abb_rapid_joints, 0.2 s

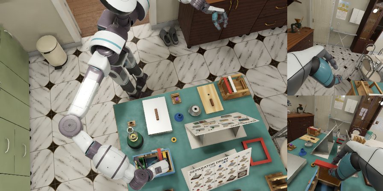R joints 99 95 -104 83 138 -59 -53, 497 -674 256, -7 32 -94, 88 47 10, 0, tips 31 43 154, 31 78 158, 8 43 95. L joints 14 71 -5 130 34 -61 107, 621 371 340, 50 -49 -71, -71 -70 -2, 6, tips 29 -36 154, 30 -81 155, 7 -43 95. Torso joints 557. Base. Camera 538 -828 1661, -19 35 -92, 94 33 -7
T_ROB_R: MoveAbsJ [99.3,95.0,-103.6,83.1,138.3,-59.4,-53.4], vmax, fine, tool0;
T_ROB_R: g_MoveTo 0.0;
T_ROB_R: Set_thumb [30.6,43.1,153.8];
T_ROB_R: Set_index [31.0,77.6,158.1];
T_ROB_R: Set_middle [7.7,43.3,94.9];
T_ROB_L: MoveAbsJ [13.7,70.6,-5.2,130.0,34.4,-60.7,106.7], vmax, fine, tool0;
T_ROB_L: g_MoveTo 5.7;
T_ROB_L: Set_thumb [29.4,-35.8,153.6];
T_ROB_L: Set_index [29.6,-80.8,155.0];
T_ROB_L: Set_middle [7.5,-43.0,95.4];
Set_torso [556.6];
Set_base [0.0,0.0,0.0];

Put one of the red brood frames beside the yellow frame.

T_ROB_R: MoveAbsJ [98.7,94.9,-104.1,82.7,138.9,-58.8,-54.5], vmax, fine, tool0;
T_ROB_R: Set_thumb [32.2,59.4,148.6];
T_ROB_R: Set_index [30.0,63.2,154.3];
T_ROB_R: Set_middle [7.8,42.8,95.1];
T_ROB_L: MoveAbsJ [13.6,70.6,-5.2,130.0,34.4,-60.7,106.7], vmax, fine, tool0;
T_ROB_L: g_MoveTo 5.8;
T_ROB_L: Set_thumb [29.8,-35.9,153.5];
T_ROB_L: Set_middle [7.5,-42.6,96.1];
Set_base [0.0,0.1,0.0];
